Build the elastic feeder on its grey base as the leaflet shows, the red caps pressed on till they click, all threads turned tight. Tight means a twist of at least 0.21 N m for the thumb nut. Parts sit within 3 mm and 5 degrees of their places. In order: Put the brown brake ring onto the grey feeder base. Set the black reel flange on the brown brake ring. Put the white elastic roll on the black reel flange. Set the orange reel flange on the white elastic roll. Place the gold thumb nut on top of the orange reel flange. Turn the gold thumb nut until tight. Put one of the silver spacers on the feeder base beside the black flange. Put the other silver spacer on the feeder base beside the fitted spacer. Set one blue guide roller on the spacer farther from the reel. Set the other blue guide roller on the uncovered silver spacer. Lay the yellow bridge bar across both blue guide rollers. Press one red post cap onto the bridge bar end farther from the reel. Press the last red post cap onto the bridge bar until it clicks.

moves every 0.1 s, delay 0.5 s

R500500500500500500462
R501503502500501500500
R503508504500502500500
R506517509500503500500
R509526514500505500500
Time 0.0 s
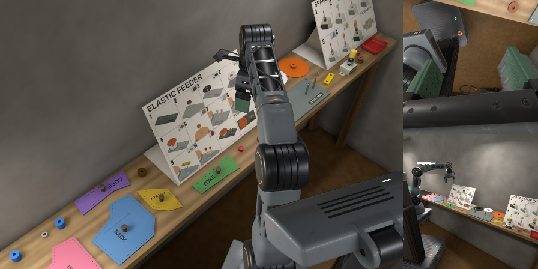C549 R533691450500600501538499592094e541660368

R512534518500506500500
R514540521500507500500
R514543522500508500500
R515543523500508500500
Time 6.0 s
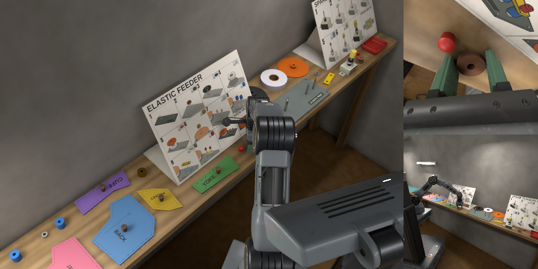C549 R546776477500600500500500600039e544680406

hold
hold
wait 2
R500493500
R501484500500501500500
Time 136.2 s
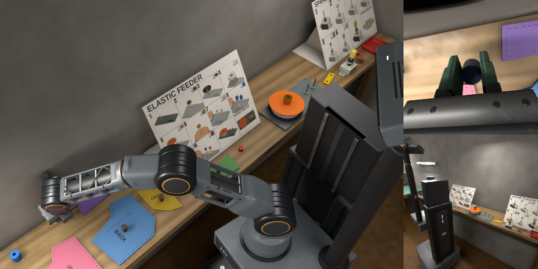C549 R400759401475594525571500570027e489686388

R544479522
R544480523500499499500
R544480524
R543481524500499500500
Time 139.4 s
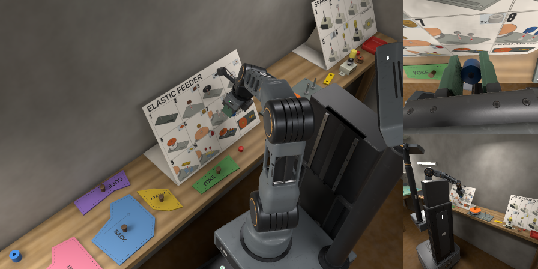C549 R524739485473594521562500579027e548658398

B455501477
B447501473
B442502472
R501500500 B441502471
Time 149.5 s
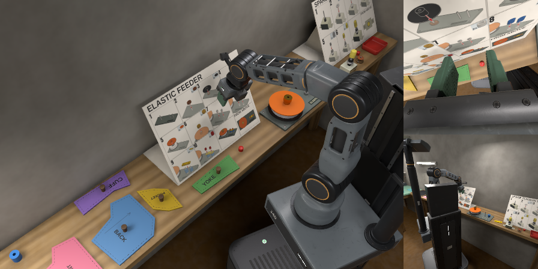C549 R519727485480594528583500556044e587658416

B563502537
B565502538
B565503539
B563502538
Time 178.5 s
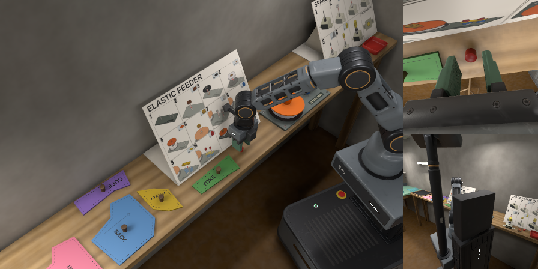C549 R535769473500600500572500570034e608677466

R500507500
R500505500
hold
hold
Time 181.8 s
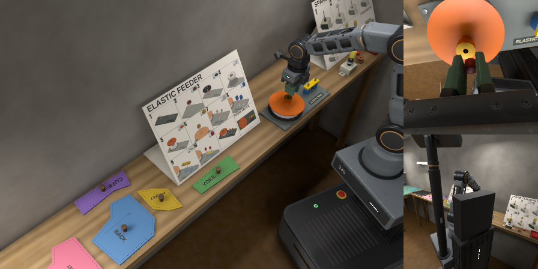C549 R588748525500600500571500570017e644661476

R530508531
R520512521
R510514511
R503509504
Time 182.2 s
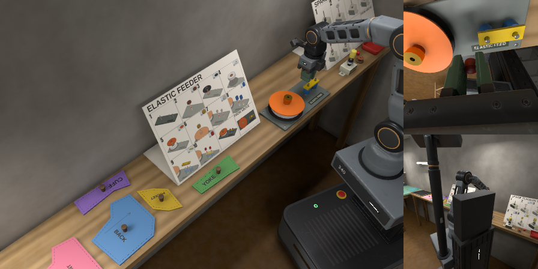C549 R607748545500600500571500570017e647661480

R500504501500500500500
hold
R500500500
hold
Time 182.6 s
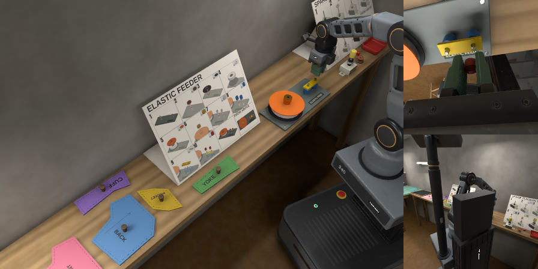C549 R614753552500600500571500570017e648663486

R500503500
R500506500
R500509500
R500509500
R500508500
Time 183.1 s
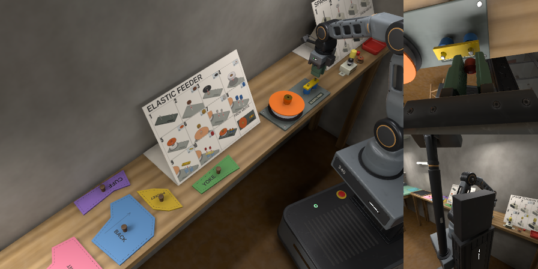C549 R614754552500600500571500570017e647663487

R500506500
R500505500
R500505500
R500506500
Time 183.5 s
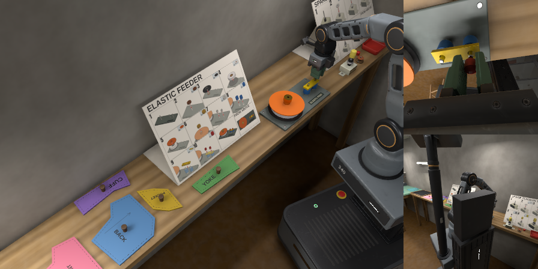C549 R614757553500600500571500570017e647664488

R500506500
R500506500
R500505500
R500506500
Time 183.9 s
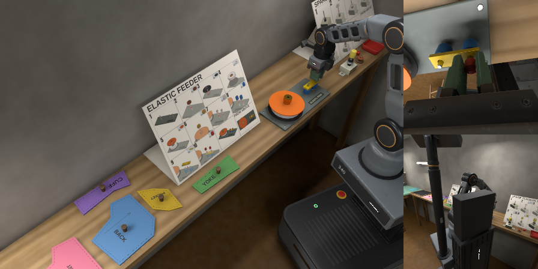C549 R614760553500600500571500570017e646664489

R500507500
hold
hold
R500504500
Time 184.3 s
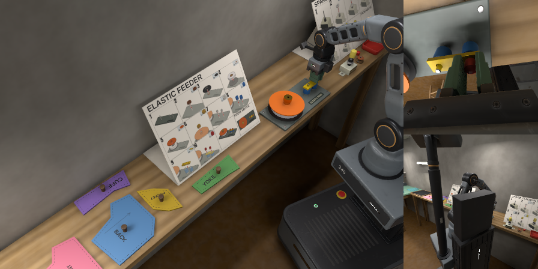C549 R614761553500600500571500570017e646664490

R500502500
R500500500
R500498500
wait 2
R500500500
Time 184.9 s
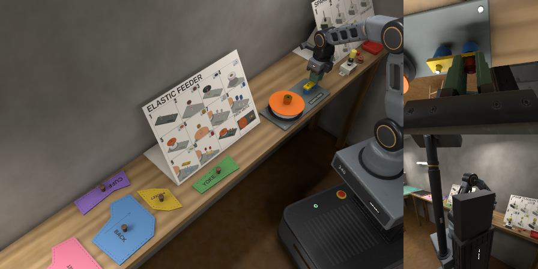C549 R614761553500600500571500570017e646665490

hold
hold
hold
R500500500500500500510
R500500500500500500508
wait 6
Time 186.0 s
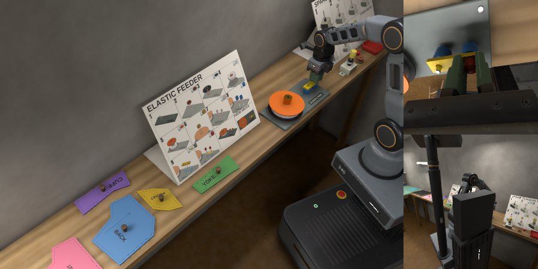C549 R614761553500600500571500570020e646664490

R500492500
R500484501500500500503
R503478505500501500500
R508478512500502500500
R515485524500503500500
R522494534500504500500
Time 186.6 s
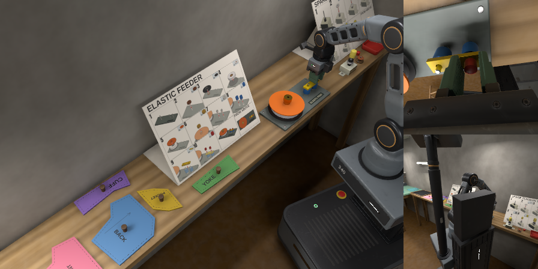C549 R614760553500600500571500570025e646664489

R526500541500505500500
R528502542500506500500
R529504542500506500500
R530504542500507500500
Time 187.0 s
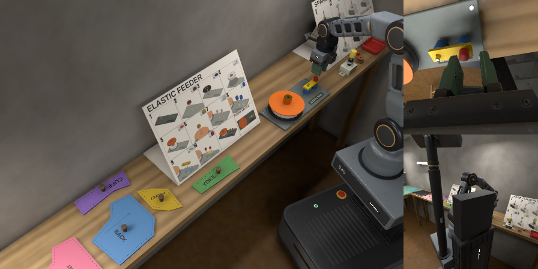C549 R619751560500600500574500567028e648664489

R532505541500507500500
R534506539501507500500
R536507536501507499500
R539508533501507499500
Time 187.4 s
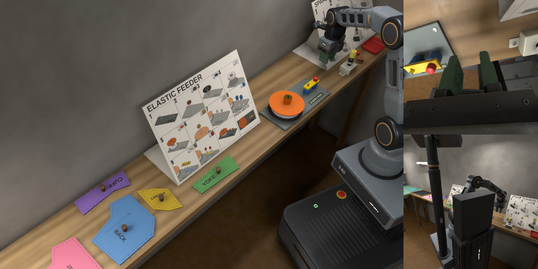C549 R630752577500600500579500562028e649670502

R541510531501507500500
R542512528501507500500
R542514526500506500500
R542515524500506500500
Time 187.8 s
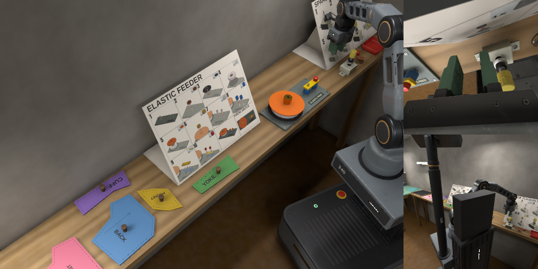C549 R645754594500600499585500553028e654679515

R537518520501505500500
R529520515501504499500
R517519510
R508515504500502500500
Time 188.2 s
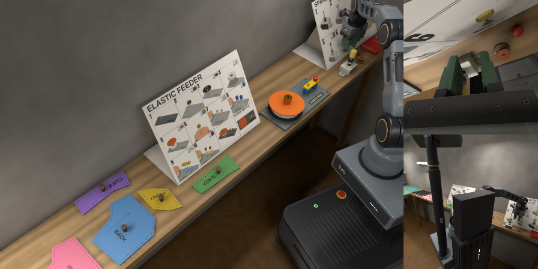C549 R663759607500600499590501544028e661690525

R502508501
hold
hold
hold
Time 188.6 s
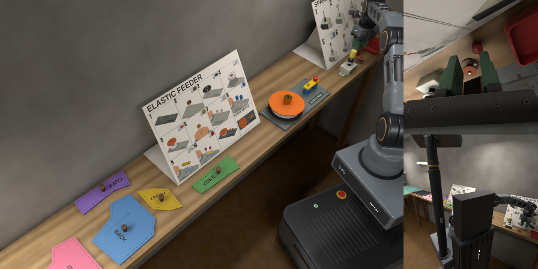C549 R676768614500600500592500538028e667702532

R501504500
R501507500
R501509500
R500510500
R500509500
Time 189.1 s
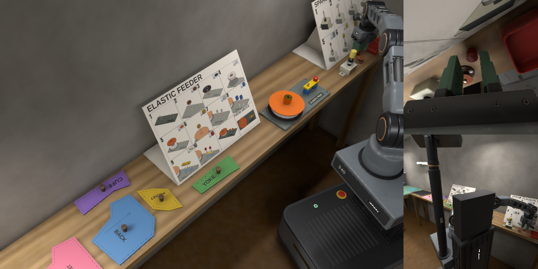C549 R676769614500600500593500537028e668703532

R500507500
R500504500
R500502500
hold
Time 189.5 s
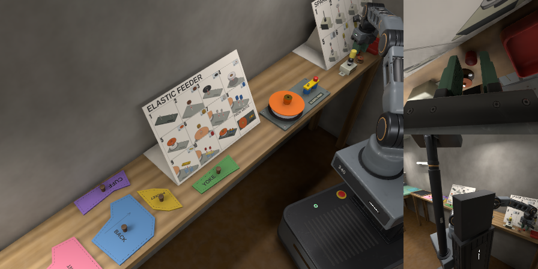C549 R677773614500600500593500537028e668704533

R500500500500500500472
hold
hold
hold
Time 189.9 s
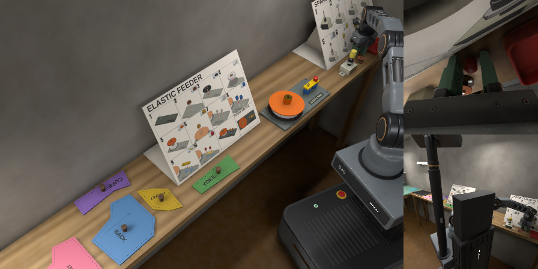C549 R677775615500600500593500537028e668705533

hold
hold
hold
hold
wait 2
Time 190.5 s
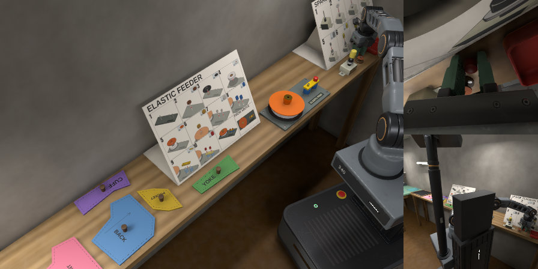C549 R677775615500600500593500537017e668705533

R500493500
R499486499
R494477497500499500500
R487471494500498500500
R475472487500496500500
R464477481500495500500
R459482477500495500500
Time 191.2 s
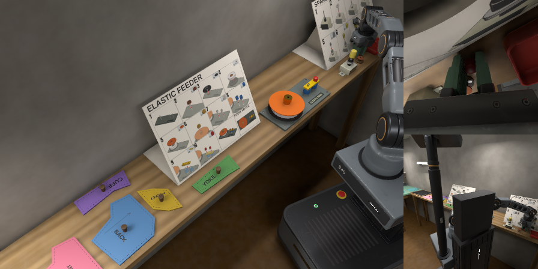C549 R677773615500600500593500537017e668704533

R458486475500495500500
R459488473499495500500
R459489471499494500500
R461490468500494500500
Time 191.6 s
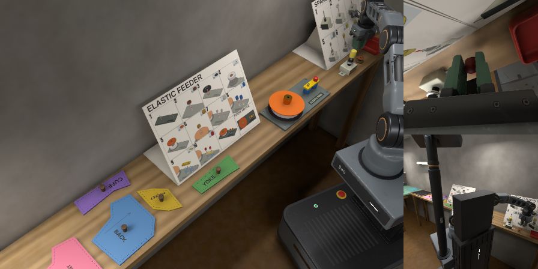C549 R666761609500600500591500542017e663692527

R462492466500494500500
R464493464499494501500
R466493462499494501500
R467493460500494500500
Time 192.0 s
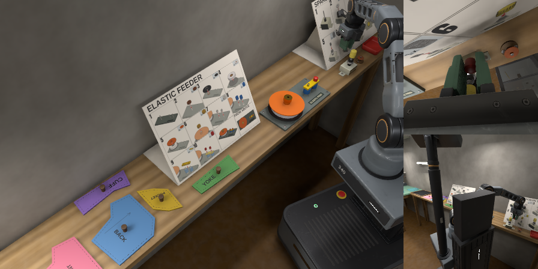C549 R648756597500600500587500549017e655680517

R468494460500494500500
R469495460499494500500
R470495459499495500500
R470496458499495500500
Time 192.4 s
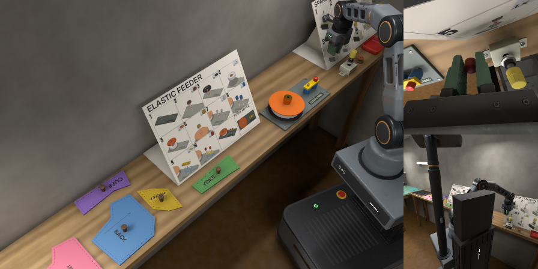C549 R634753583500600500583500556017e650671504

R471496459499495500500
R474500464499496500500
R478505471500497501500
R486509482500498501500
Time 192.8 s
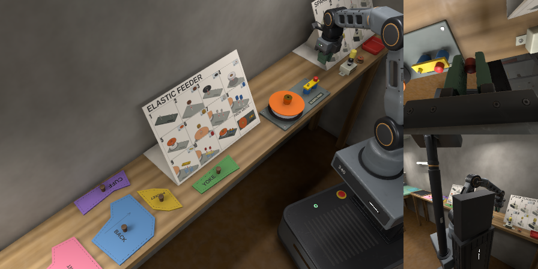C549 R620750565500600500577499564017e647665492

R494511491
R498508497499499500500
hold
hold
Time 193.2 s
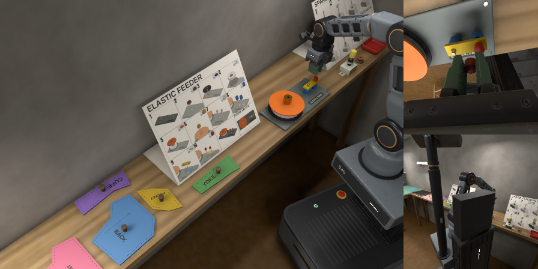C549 R608750548501600500573499568017e647662483

R500503501
R500507501
R501509500
R501508500
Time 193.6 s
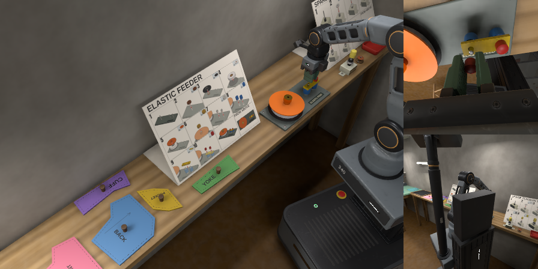C549 R605753544500600500571500570017e646662483

R500507500
R500506500
R500505500
R500505500
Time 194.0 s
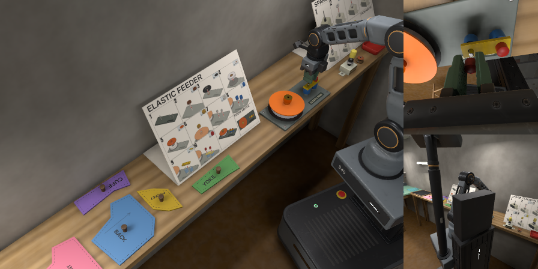C549 R606756544500600500571500570017e645662484

R500506500
R500506500
R500506500
R500505500
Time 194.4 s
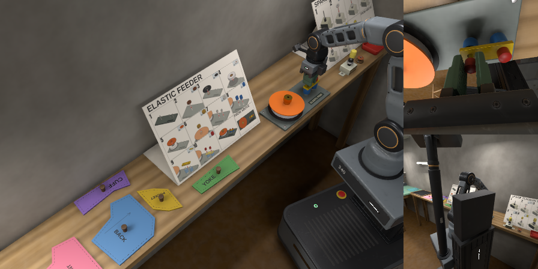C549 R606758544500600500571500570017e644663485

R500506500
R500507500
hold
R500506500
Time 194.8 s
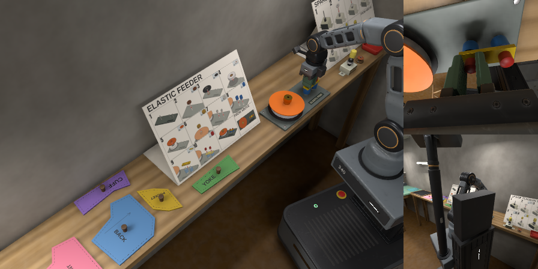C549 R606761544500600500571500570017e644663486

R500504500
R500502500
R500500500
R500498500
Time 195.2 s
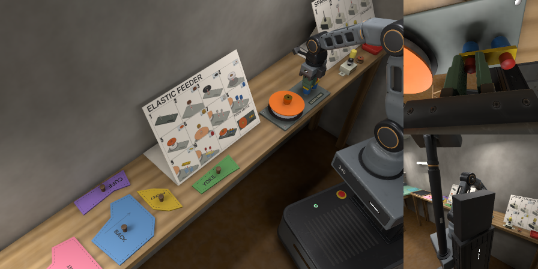C549 R606761544500600500571500570017e644664487

hold
hold
R500500500
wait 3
R500500500500500500510
R500500500500500500509
hold
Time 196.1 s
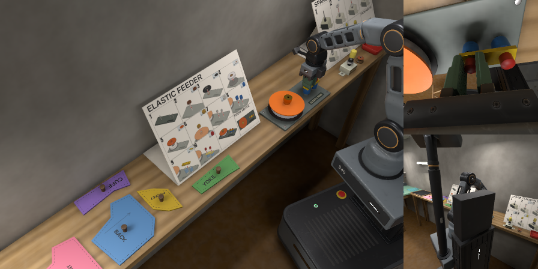C549 R606761544500600500571500570017e644664486

hold
hold
hold
hold
hold
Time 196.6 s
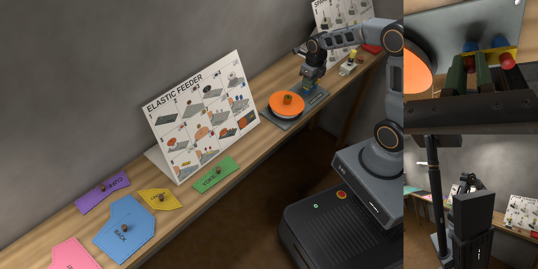C549 R606761544500600500572500570017e644664486

R500492500
R500484500500500500540
R500475500500500500540
R500467500500500500540
R500464500500500500540
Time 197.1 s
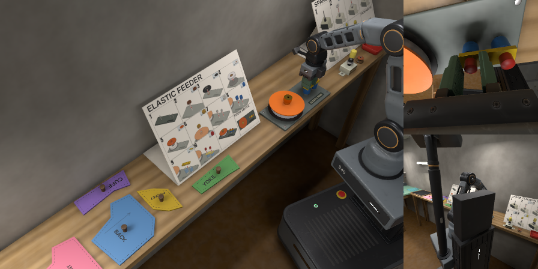C549 R606761544500600499571500570026e644664486

R500466500500500500540
R500474500500500500540
R500483500500500500540
R500491500500500500540
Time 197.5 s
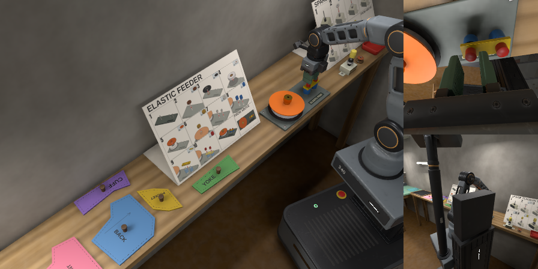C549 R606751544500600500571500570026e647662482

R500497500500500500533
R500500500
hold
hold
